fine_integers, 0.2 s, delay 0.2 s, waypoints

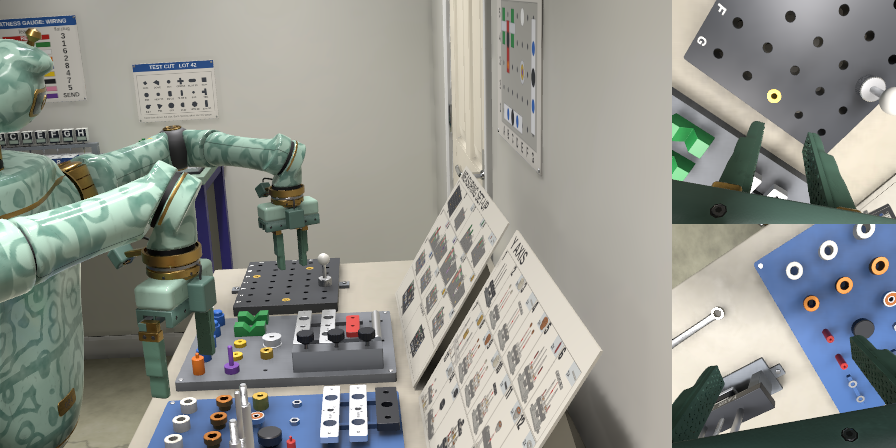R 447 -239 167, -1 0 -100, 17 99 0, 110. L 454 404 86, 0 0 -100, 85 53 0, 35. Base. Camera 785 -1147 599, -15 95 -27, 99 14 -6
44744,-23893,16708,-2709,-31241,-28,11000,45429,40445,8648,-15171,-27510,-50,3479,0,0,0

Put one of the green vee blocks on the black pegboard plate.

44738,-23903,16708,-2710,-31245,-30,11000,43563,37091,7775,-10758,-29487,-6,3479,3,0,0
